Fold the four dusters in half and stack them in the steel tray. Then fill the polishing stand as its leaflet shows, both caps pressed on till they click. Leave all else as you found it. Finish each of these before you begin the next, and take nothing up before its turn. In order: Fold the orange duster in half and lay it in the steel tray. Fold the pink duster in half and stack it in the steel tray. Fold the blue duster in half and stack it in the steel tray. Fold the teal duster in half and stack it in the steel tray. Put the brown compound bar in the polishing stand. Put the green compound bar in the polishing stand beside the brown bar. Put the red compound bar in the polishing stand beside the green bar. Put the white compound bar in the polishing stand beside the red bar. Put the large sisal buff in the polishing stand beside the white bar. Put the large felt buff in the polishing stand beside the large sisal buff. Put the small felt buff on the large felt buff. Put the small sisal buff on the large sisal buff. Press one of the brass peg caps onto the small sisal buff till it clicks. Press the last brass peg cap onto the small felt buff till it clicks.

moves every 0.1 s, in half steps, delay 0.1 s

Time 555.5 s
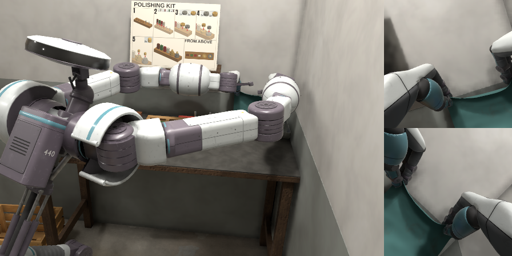C525 R610650679523581553498445584000t520549654i532562655m506561655e565617521 L563649685527581553504554416000t519452654i526436655m506438653e433619632

R501510503 L502512501
R501510503 L502512501
R501512503 L500512504501500498500
R499512502 L500510504
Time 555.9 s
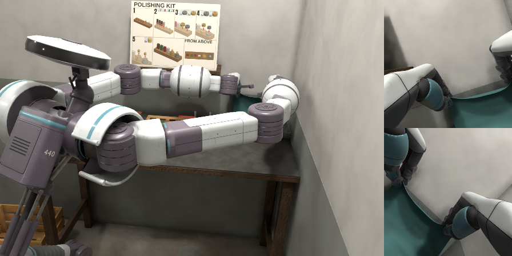C525 R610652680524581554498445583000t520549654i532562655m506561655e565619521 L563652685526580554504555416000t519452654i526436655m506438653e434620632

R499512502 L499510502
R500512500502500501500 L500510500502500501500
R501510498 L501512498
R502510496 L501512498
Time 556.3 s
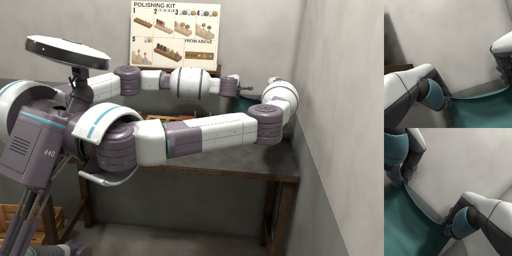C525 R610655680523580555498444583000t520549654i532562655m506561655e565620521 L563654686526580554505555417000t519452654i526436655m506438653e434622632

R500510496 L500510496
R498510495 L498508495
R497508492 L497508492
R498508490 L497508492
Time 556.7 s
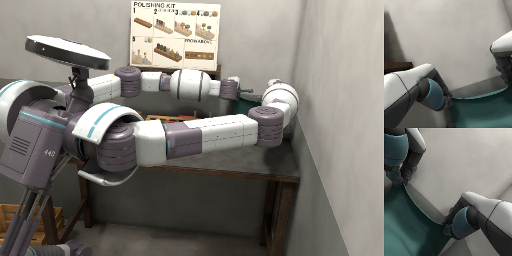C525 R610657679523580555498444583000t520549654i532562655m506561655e566621520 L563657685526580555504555417000t519452654i526436655m506438653e434623632

R500508491 L500508491e498498499
R500508491 L500508491e501496498
R498508490 L500506491
R498508490 L498508490
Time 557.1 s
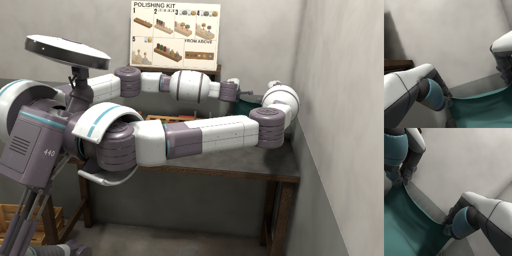C525 R610659677523580555498444583000t520549654i532562655m506561655e566621518 L563658683526579555504556417000t519452654i526436655m506438653e434623632

R497506492 L498506490
R500506491 L499506493
R500506491 L500506491
R500506491 L500506491e497514501
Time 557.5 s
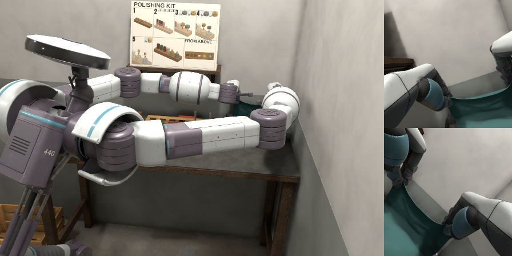C525 R609660675523580555498444583000t520549654i532562655m506561655e567621516 L563660681526580555505555417000t519452654i526436655m506438653e434624632

R498506490 L500506491e497518501
R498506490498500499500 L497508492498500499500e499516502
R498506490 L498506490e497512501
R498504490 L498506490e500512500
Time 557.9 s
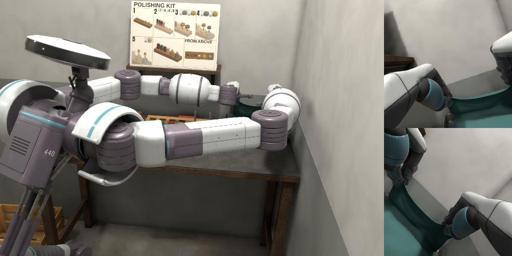C525 R609662673524580555498444583000t520549654i532562655m506561655e568621514 L563661679527580554505555417000t519452654i526436655m506438653e433627632

R498506490497500501500 L500506491497500501500e503510499
R500506491 L500506491
R500504491 L500504491
R499506488 L498504490
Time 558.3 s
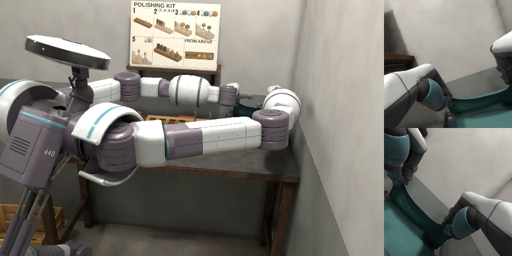C525 R609663671524581554498445584000t520549654i532562655m506561655e568620512 L562662677526581553504554416000t519452654i526436655m506438653e433629632

R498504490 L498506490
R498504490497500501500 L498506490497500501500
R498506490 L500506491
R499504493 L500504491
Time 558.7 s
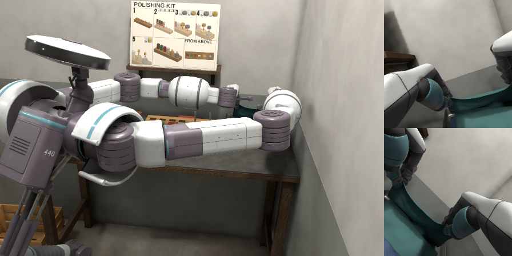C525 R609664669523582553498446584000t520549654i532562655m506561655e569619510 L562663675526581552504553415000t519452654i526436655m506438653e433630632

R499502493 L500502491500502500500
hold
hold
hold
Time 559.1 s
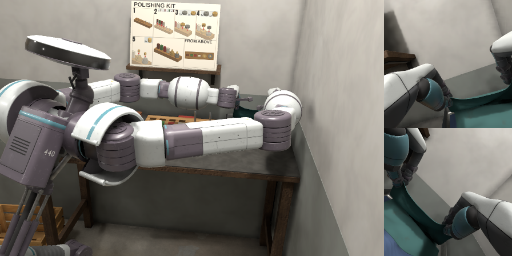C525 R608664667523582553498446584000t520549654i532562655m506562655e569619508 L562664673527581552504553415000t519452654i526436655m506438653e433630632

hold
hold
R501496503 L499498502
R501492507 L499494506
R501488512498500499500 L499488511
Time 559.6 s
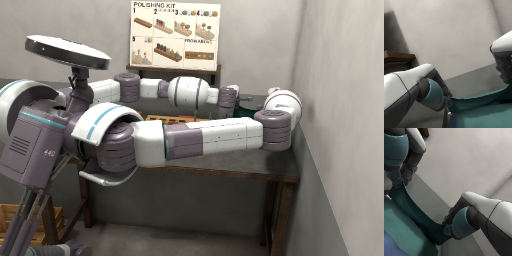C525 R608664668523582553498446584000t520549654i532562655m506562655e569619509 L562664674527581552503553415000t519452654i526436655m506438653e433630632

R501484516 L500482513
R500478518 L500478513
R499476515 L499476511
R501474507500502500500 L498474508498498499500
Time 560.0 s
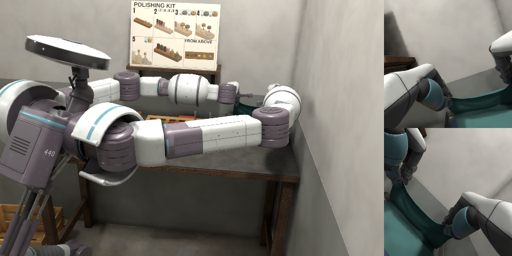C525 R609660671523582552498447585000t520549654i532562655m506562655e568618512 L562660676527581552503553415000t519452654i526436655m506438653e433629633

R501474503498502499500 L498472504e500480500
R499472502 L500472500497500501500
R500470500497500501500 L500470500
R498472499496500503500 L500470500497502501500
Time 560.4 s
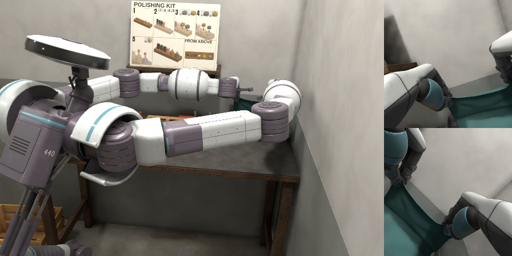C525 R609654672524583551498448585000t520549654i532562655m506562655e567614513 L562654677526582550504551414000t519452654i526436655m506438653e433625633

R498470499496502500500 L500470500
R499468497 L499470497497500501500
R499468497497500501500 L499470497496500500500
R500472496497500501500 L499470497e497478501
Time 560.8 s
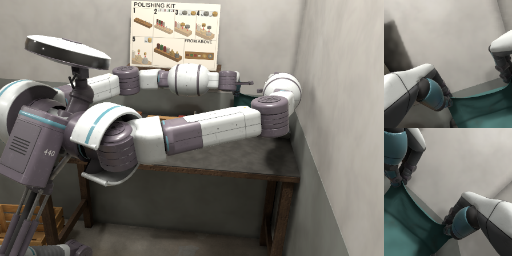C525 R608648671524584549499450587000t520549654i532562655m506562655e567609513 L562647677526583549503550413000t519452654i526436655m506438653e432622633

R499474497496500500500 L499472497497502501500
R500472496496500500500 L500472496496502500500
R499472493497502501500 L499472493
R498474490497502501500 L498474490497500501500
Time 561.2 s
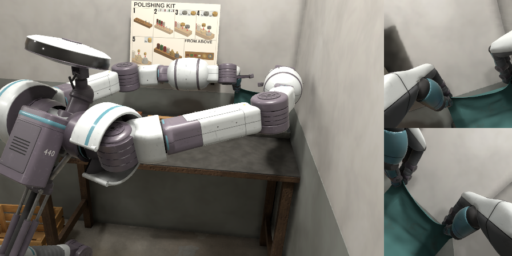C525 R608642670524585546499452588000t520549654i532562655m506562655e567606513 L562641676527585546502547412000t519452654i526436655m506438653e432618633

R497472487496500500500 L498474486496500500500
R499472484496500500500 L499474484496500500500
R498474483496502500500 L498474483497500501500
R498476481 L498476481497502501500
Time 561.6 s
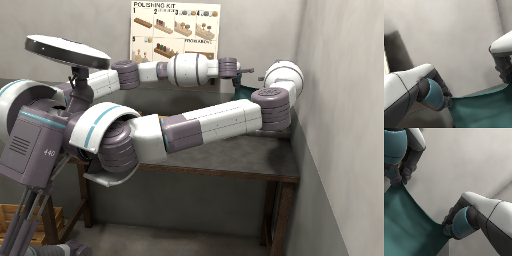C525 R608636667524587544500455589000t520549654i532562655m506562655e566602511 L561636673526586544502545411000t519452654i526436655m506438653e432616633

R498476481496500503500 L498476481496502500500e496482500
R498478481495500502500 L498478481
R498478483 L498478481497500501500
R498480481496502500500 L498480481495502502500
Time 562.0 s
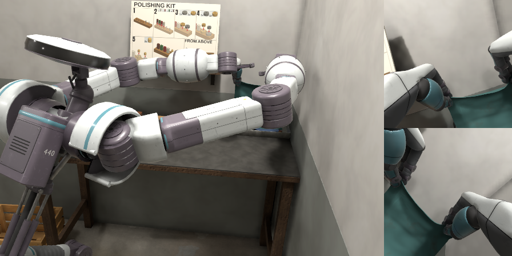C525 R607631663524588541501457590000t520549654i532562655m506562655e566598508 L561631669527587541501543410000t519452654i526435655m506438653e432612633

R498478481 L498478481
R497478480496500500500 L497478480496500500500
R498480479495500502500 L498480479496500500500
R498478479495502502500 L499482479495502502500
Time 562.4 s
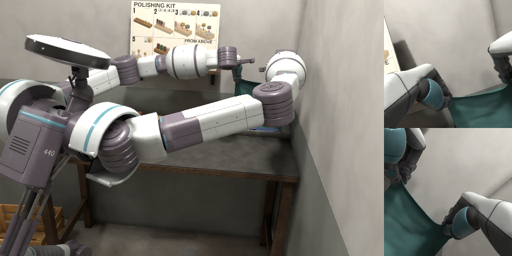C525 R607627659524589538502460592000t520549654i532562655m506562655e566596505 L560626664527588538500540408000t519452654i526435655m506438653e432610632

R498482479 L499482479
R498484481496500500500 L498482479496500500500e499480497
R498486481 L498486481e497468496
R498490486497500501500e502500492 L499488488497500501500e496472495
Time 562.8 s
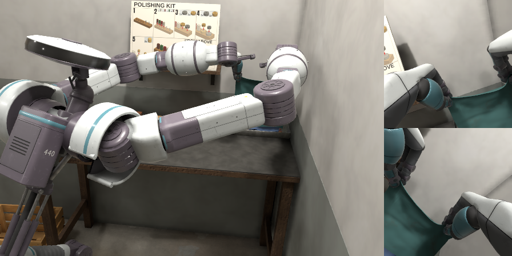C525 R607623654524590536502463593000t520549654i532562655m506562655e566593502 L560623660527590535499537407000t519452654i526435655m506438653e433607632

R498490490 L498492490e496480498
Le498488499
hold
hold
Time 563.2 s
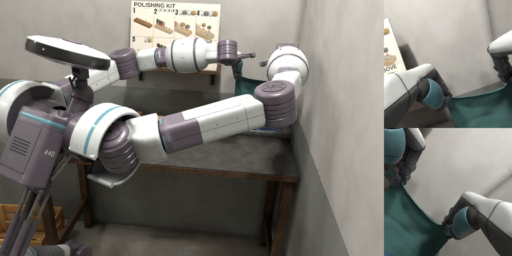C525 R606622653523591535503463593000t520549654i532562655m506562655e567593500 L560621658526590535499536407000t519452654i526435655m506438653e432603631

hold
hold
hold
hold
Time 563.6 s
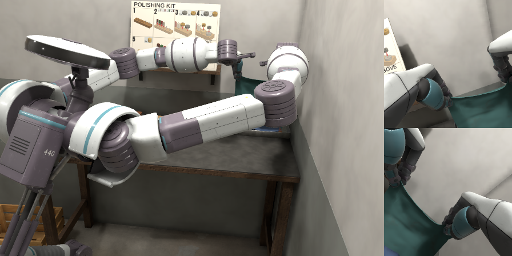C525 R606622653523591535503463593000t520549654i532562655m506562655e567593500 L560621658526590535499536407000t519452654i526435655m506438653e432602631

hold
hold
hold
hold
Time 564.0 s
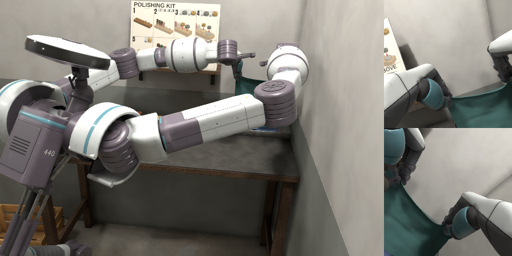C525 R606622653523591535503463593000t520549654i532562655m506562655e567593500 L560621658526590535499536407000t519452654i526435655m506438653e432602631

R500502500
R500506500 L502504501
R502508501 L502508501503500499500
R502510501503500499500 L501510503
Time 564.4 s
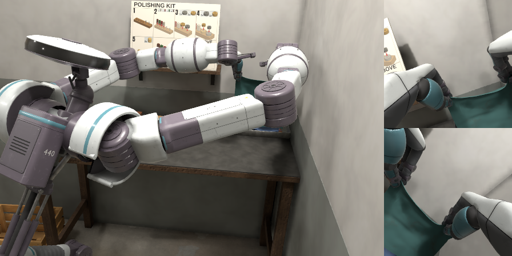C525 R606622653523591535503463593000t520549654i532562655m506562655e567593500 L560622658526590535499536407000t519452654i526435655m506438653e432602631

R502512501 L501510503503500499500
R502512501 L501510503
R499512502502500501500 L501512503503500499500
R498512504 L500510504
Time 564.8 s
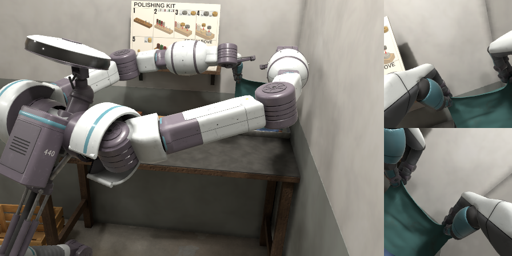C525 R607625653524590536503462592000t520549654i532562655m506562655e567594500 L560624659527589536499538407000t519452654i526435655m506438653e432604631

R501512503503498499500 L500510504502500501500
R500510504 L499510506503500499500
R502510505503500499500 L501510507503500499500
R501508507 L501508507
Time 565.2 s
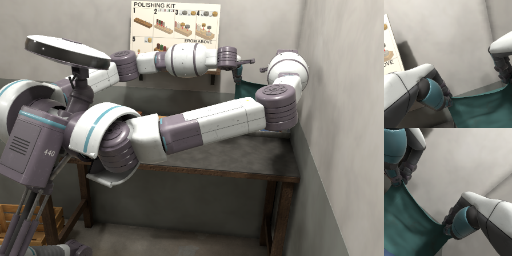C525 R607627654524589538502460592000t520549654i532562655m506562655e568596499 L560627660527588538499540408000t519452654i526435655m506438653e432605632

R499510506502500501500 L501508507502498501500
R501510507 L501510507
R501510507503500499500 L501510507503500499500
R501508507 L501508507503500499500
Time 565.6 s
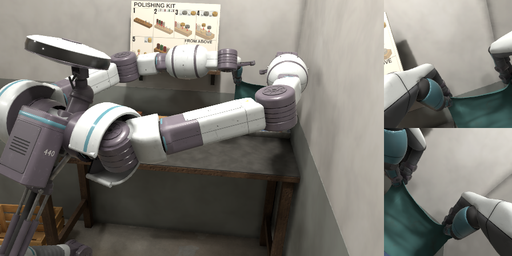C525 R607629655523589539502459591000t520549654i532562655m506562655e568597500 L560628661526588539500541409000t519452654i526435655m506438653e432606632

R501508507 L501508507
R503506508502500501500 L501508507
R503508508 L501508507503500499500
R503508508503500499500 L500508509
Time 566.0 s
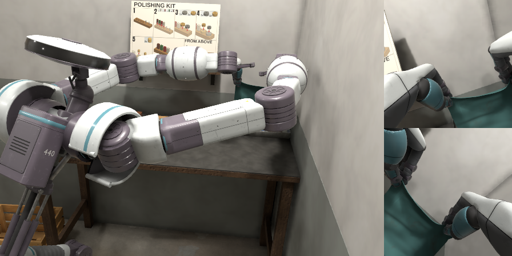C525 R607631657523588540502458591000t520549654i532562655m506562655e568598502 L560630663527588540500542409000t519452654i526435655m506438653e432608632

R500508509 L501508507
R501508507 L500506509502500501500
R501508507502498501500 L501506507
R501508507 L501508507503498499500
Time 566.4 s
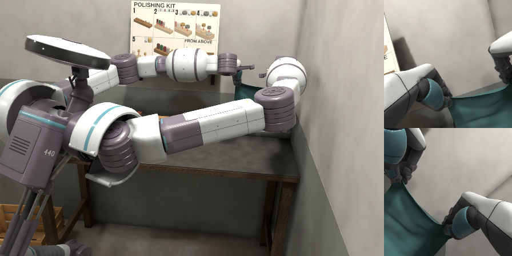C525 R607632659524588541501457590000t520549654i532562655m506562655e568599503 L560632665527587542500543410000t519452654i526435655m506438653e432609632

R501510507503500499500 L501510507
R500508509 L501510507
R498508508503500499500 L501508507
R499508506 L501510507503500499500e500496500
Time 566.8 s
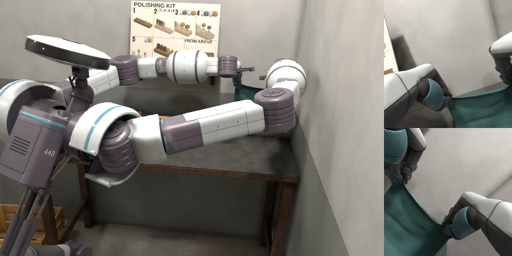C525 R607634661524587543501456590000t520549654i532562655m506562655e568600504 L561634666527586543501544410000t519452654i526435655m506438653e432610633

R502510505 L501510507e502500501
R501510507502500501500 L501508507e502504501
R501512507 L501510507502500501500e500504500
R501508507503500499500 L501508507
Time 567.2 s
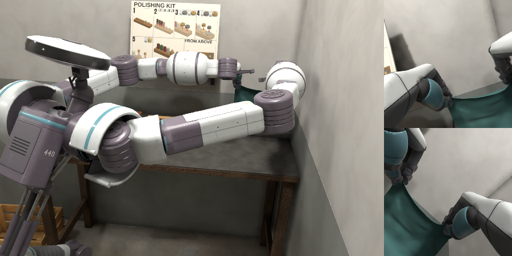C525 R607637662523587544501455589000t520549654i532562655m506562655e568601505 L561636668527586544501545411000t519452654i526436655m506438653e432611633

R502508505 L500510504
R502510505 L500510504503500499500
R502510505502500501500 L501510507
R501510507 L501512507
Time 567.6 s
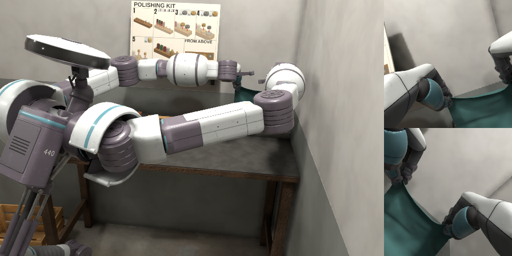C525 R608638663524586545500454589000t520549654i532562655m506562655e568602506 L561638669527585546501547412000t519452654i526436655m506438653e432611633

R502510505503500499500 L501510507
R499510506 L500508504503498499500
R502510505 L500508504
R502508505503498499500 L502510505
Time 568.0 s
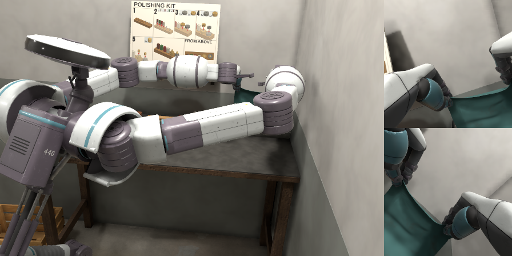C525 R608641665524586546500453588000t520549654i532562655m506562655e568603507 L561640671527584547502548412000t519452654i526436655m506438653e432613633

R502510505 L501510507
R501512507 L502510505502500501500
R499510506502500501500 L499510506
R499510506 L499510506503500499500
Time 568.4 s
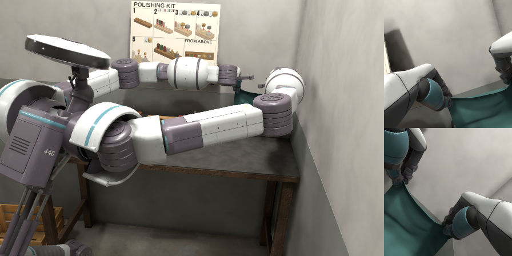C525 R608643666524585547499452587000t520549654i532562655m506562655e568605508 L562642672526584547502549413000t519452654i526436655m506438653e432614633

R502510505 L501510507
R501508507503500499500 L502510505
R502510505 L502510505
R500510504 L500510504503498499500
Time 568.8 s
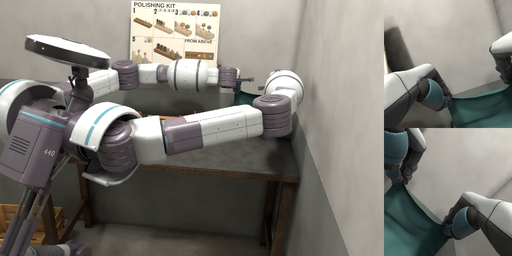C525 R608645667524584549499450587000t520549654i532562655m506562655e568607509 L562644673527584548502549413000t519452654i526436655m506438653e432615633

R499510506 L499510506
R501510507502500501500 L501510507
R501510507 L501510507502500501500
R502510505503500499500 L502510505e503498499
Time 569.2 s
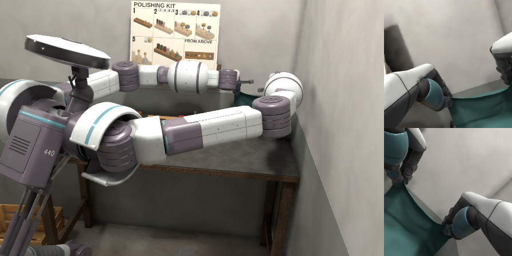C525 R608647669523584549499450586000t520549654i532562655m506562655e568608510 L562646675526583549503550414000t519452654i526436655m506438653e432617633

R502510505 L502508505
R502510505 L500508504501500498500
R499508506 L500510504
R500510504 L499510506
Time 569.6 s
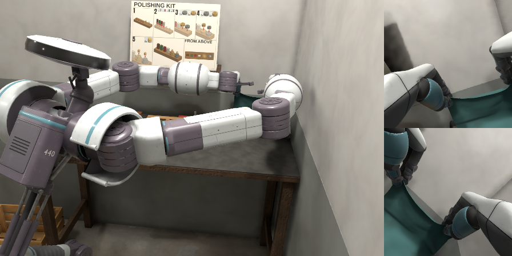C525 R609649670524583550499449586000t520549654i532562655m506562655e568610511 L562648676527582550503551414000t519452654i526436655m506438653e432617633

R502510505503500499500 L501508507502500501500
R502510505 L501510507
R502510505 L502510505
R501510507 L502510505503500499500
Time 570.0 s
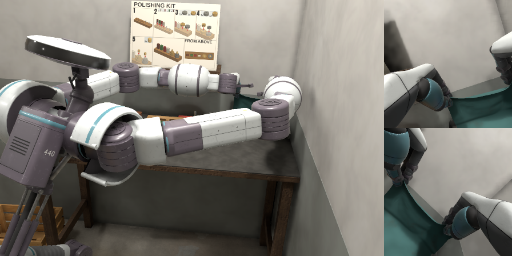C525 R609651671524583551499448585000t520549654i532562655m506562655e567611512 L562650677526582551503552415000t519452654i526436655m506438653e432619633

R499510506502498501500 L500510504
R499510506 L500512504
R503512504 L502510505
R500510504503500499500 L500510504503498499500
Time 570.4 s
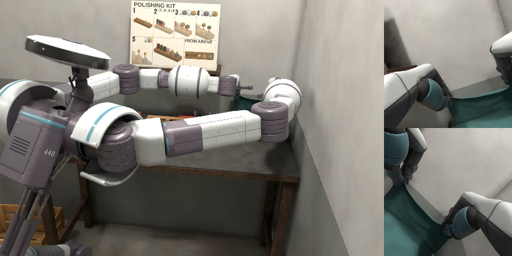C525 R609653673523582552498447585000t520549654i532562655m506562655e567614514 L562652678527581552503553415000t519452654i526436655m506438653e432620633

R501512503 L498510504
R501510503 L501512503
R501510503 L501510503
R500510500 L501510498
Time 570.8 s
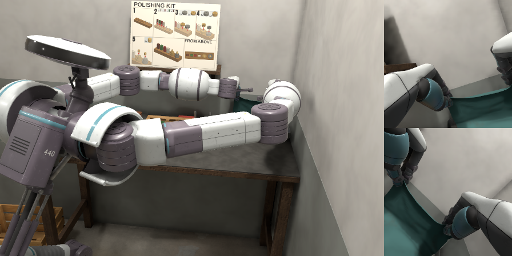C525 R609656673524582553498446584000t520549654i532562655m506562655e567616514 L562655679526581553504554416000t519452654i526436655m506438653e433622633

R501512498 L499510497e503498499
R499510497502500501500 L500512496
R498510495 L500510496
R499512493 L499510493
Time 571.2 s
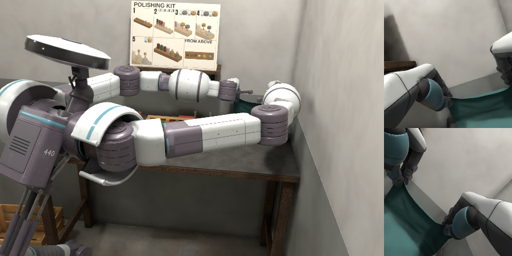C525 R609658673523581553498446584000t520549654i532562655m506562655e567617514 L562657679526581553504554416000t519452654i526436655m506438653e433622632

R499510493 L499508493
R499508493 L499508493
R500506491 L499508493
R498506490 L498508490
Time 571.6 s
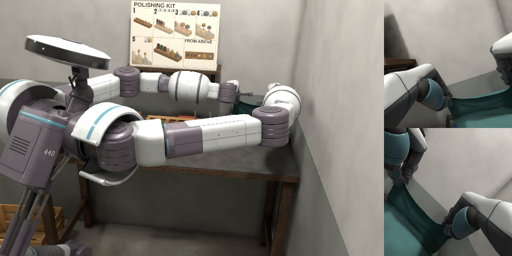C525 R609660671523581553498446584000t520549654i532562655m506562655e568617512 L562659677526581553504554416000t519452654i526436655m506438653e433623632

R498506490 L498508490
R500506491 L500508491
R500508491 L500508491
R497510492 L498508490
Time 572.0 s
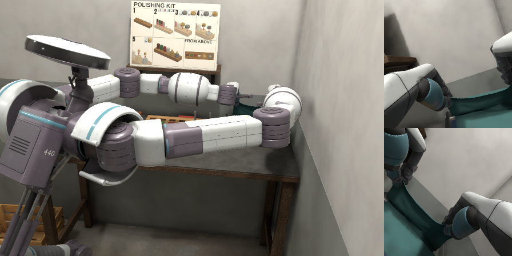C525 R609661669523581553498446584000t520549654i532562655m506562655e568617510 L562661675527581553504554416000t519452654i526436655m506438653e433624632

R497508492 L498506490
R500506491 L499506493
R501506489498500499500 L500506491
R499506488 L500506491
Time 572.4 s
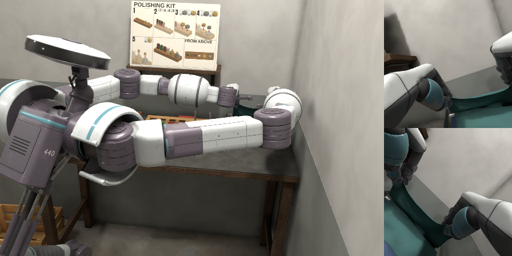C525 R608663667523582553498446584000t520549654i532562655m506562655e569617508 L561662673526581553504554416000t519452654i526436655m506438653e433625632

R498504490 L498504490
R498506490 L498506490
R499506493 L498506490499500502500
R500504491 L500506491e498494499
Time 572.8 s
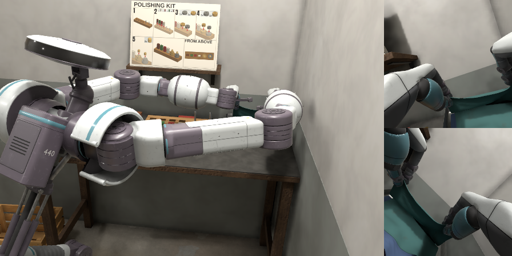C525 R608664665524582553498446584000t520549654i532562655m506562655e569617506 L561663671526581553504554416000t519452654i526436655m506438653e433626632

R498504490 L500504491498500499500
R498504490 L498504490498500499500
R498504490497500501500 L498504490
hold
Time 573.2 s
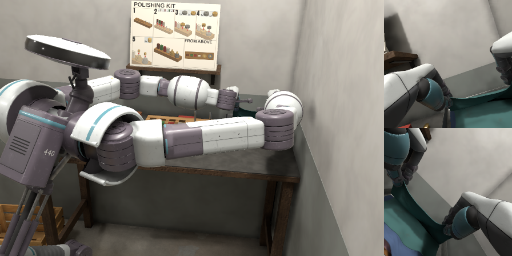C525 R608665663523582552498447584000t520549654i532562655m506562655e570616505 L561664669526581552504553415000t519452654i526436655m506438653e433626632

L501502498
hold
R500502500
hold
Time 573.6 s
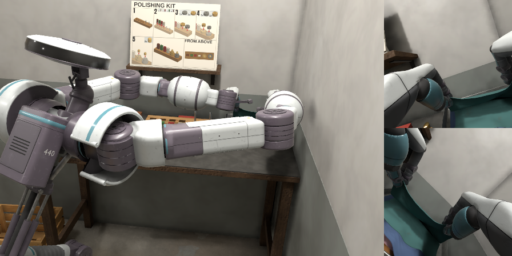C525 R608665663523582552498447585000t520549654i532562655m506562655e570616504 L561665669526581552504553415000t519452654i526436655m506438653e433626632

hold
R501502498 L499502497
R500504496 L499504497
R498508495 L498508495
R498508495 L498510495
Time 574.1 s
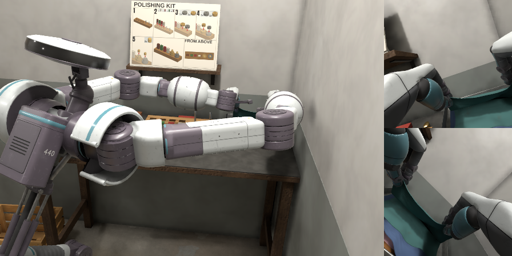C525 R608666662523582552498447585000t520549654i532562655m506562655e570616504 L561665668526581552504553415000t519452654i526436655m506438653e433626632

R498510495 L498510495
R498510495500502500500 L498510495497500501500
R498510495 L498510495
R497508496 L497510496
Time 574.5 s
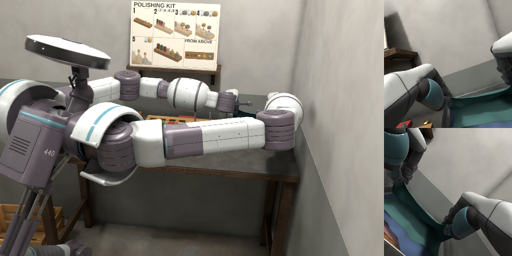C525 R607668661524582551499447585000t520549654i532562655m506562655e570615503 L561667667526582551504552415000t519452654i526436655m506438653e433628632

R500510496498500499500 L499510497
R502512496 L501510498
R499512497 L501510498
R499512497 L499512497498502499500
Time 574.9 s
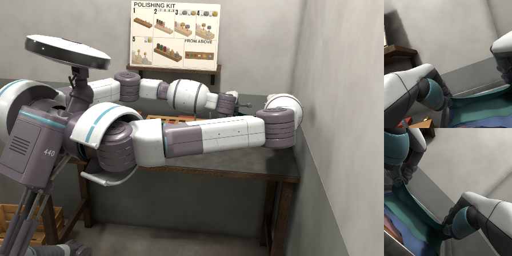C525 R607670660524583551498448585000t520549654i532562655m506562655e570614503 L560669666526582551504552415000t519452654i526436655m506438653e433629632

R501510498 L498512499
R500510500497500501500 L499510502e502498501
R500512500 L500510500
R500512500 L501510498497500501500
